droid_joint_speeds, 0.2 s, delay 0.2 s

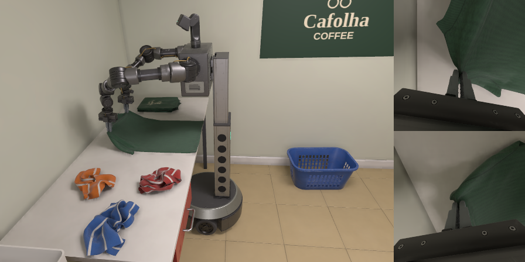R joints 94 -2 -128 66 -54 12 73, 620 -67 921, 10 0 -99, -99 0 -10, 4. L joints 94 23 -124 77 -56 5 -124, 623 251 922, 11 0 -99, -99 1 -11, 6. Torso joints 827. Base. Camera -189 1774 1723, 13 -88 -46, -99 -12 -4

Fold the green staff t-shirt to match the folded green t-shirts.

[0.00, 0.01, 0.00, 0.02, 0.00, -0.01, 0.01, 1.00, 0.00, 0.00, 0.00, 0.01, 0.00, -0.01, 0.01, 0.93, 0.000, 0.084, 0.000, 0.00]
